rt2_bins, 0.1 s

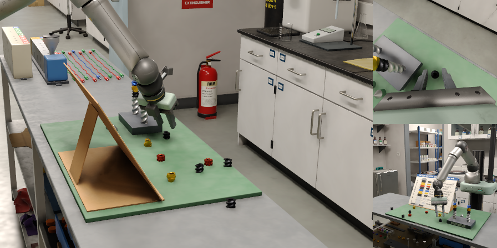R 695 4 62, 41 34 -85, 64 -77 0, 35. Base. Camera 97 -1693 661, 35 88 -32, 93 -36 1

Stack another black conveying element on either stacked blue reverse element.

0 128 128 122 128 128 128 173 128 128 128
